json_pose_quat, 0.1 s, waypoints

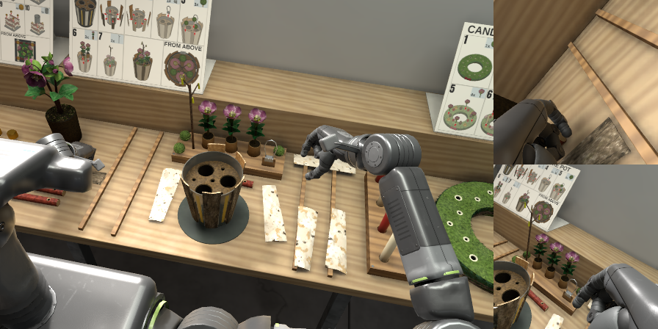R 437 -340 1177, 5 39 -92, 95 28 16, 26, tips 15 18 124, 15 76 125, 6 43 74, -10 40 66, -21 39 60. L 544 276 876, 0 17 -98, -100 0 0, 32, tips 15 -15 108, 16 -79 108, 6 -44 74, -10 -40 66, -21 -40 59. Base. Camera -176 -280 1796, 68 8 -73, 17 -98 6
{"right": {"position": [0.437, -0.340, 1.177], "rotation": [0.098, -0.575, -0.793, -0.175], "gripper": 0.026, "thumb": [0.015, 0.018, 0.124], "index": [0.015, 0.076, 0.125], "middle": [0.006, 0.043, 0.074], "ring": [-0.010, 0.040, 0.066], "little": [-0.021, 0.039, 0.060]}, "left": {"position": [0.544, 0.276, 0.876], "rotation": [0.063, -0.704, 0.705, 0.060], "gripper": 0.032, "thumb": [0.015, -0.015, 0.108], "index": [0.016, -0.079, 0.108], "middle": [0.006, -0.044, 0.074], "ring": [-0.010, -0.040, 0.066], "little": [-0.021, -0.040, 0.059]}, "base": [0.000, 0.000, 0.000]}

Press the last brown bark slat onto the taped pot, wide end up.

{"right": {"position": [0.436, -0.340, 1.177], "thumb": [0.015, 0.019, 0.124], "index": [0.015, 0.075, 0.125], "ring": [-0.010, 0.041, 0.065]}, "left": {"position": [0.545, 0.275, 0.860], "rotation": [0.064, -0.704, 0.705, 0.063], "thumb": [0.015, -0.014, 0.108], "index": [0.016, -0.079, 0.109], "little": [-0.022, -0.040, 0.059]}}
